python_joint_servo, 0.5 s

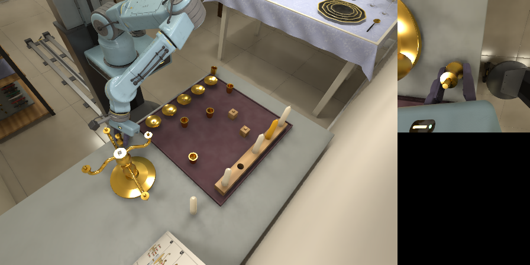R joints -19 67 -68 127 -67 -43 -28, 432 -274 19, 11 -43 -90, -97 -25 1, 30. Torso joints 480. Camera 942 -390 684, -39 42 -82, 72 70 2
arm.servo_j([-0.332, 1.178, -1.178, 2.215, -1.163, -0.744, -0.493])
arm.gripper.move(0.030)
torso.move(0.480)

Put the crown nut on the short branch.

arm.servo_j([-0.358, 1.120, -1.222, 2.237, -1.244, -0.740, -0.471])
arm.gripper.move(0.000)
